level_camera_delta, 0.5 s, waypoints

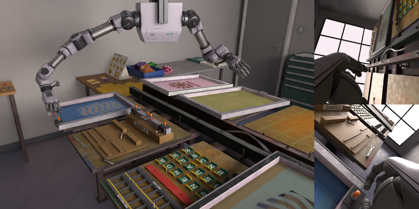R -610 582 1356, 0 100 0, 64 0 -77, 7, tips 15 31 108, 22 62 110, 5 43 74, -11 40 66, -27 37 59. L 516 385 1465, 62 74 -28, 13 26 96, 96, tips 15 12 123, 26 -105 124, 5 -106 125, -16 -106 122, -40 -102 103. Base. Camera 668, 0 36 93, 100 0 0

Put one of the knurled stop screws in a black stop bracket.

R500500500500500500560t500458515i503541515m500501499r500500500l500500500 L500500500 B500500500
